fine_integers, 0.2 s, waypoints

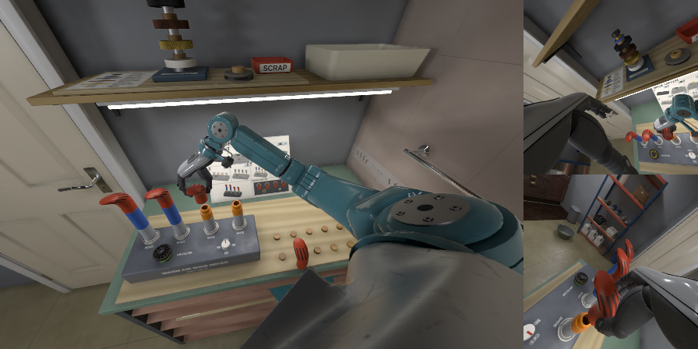R 505 -166 291, -1 1 -100, 53 85 0, 34, tips 15 21 124, 21 70 125, 4 69 125. L 402 -78 731, 0 0 -100, -100 0 0, 96, tips 15 12 123, 21 -106 124, 4 -106 125. Base. Camera 90 -57 678, 57 -51 -64, -67 -74 0
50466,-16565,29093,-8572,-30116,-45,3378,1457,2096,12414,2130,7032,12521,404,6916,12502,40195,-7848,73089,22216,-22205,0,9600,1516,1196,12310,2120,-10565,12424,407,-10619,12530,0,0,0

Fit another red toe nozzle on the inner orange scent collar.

50384,-16626,27293,-8545,-30009,-133,1814,1657,5096,11514,2035,5143,11919,504,5916,12202,40194,-7870,73084,22215,-22208,-2,9600,1516,1196,12310,2120,-10565,12424,407,-10619,12530,2,5,-1
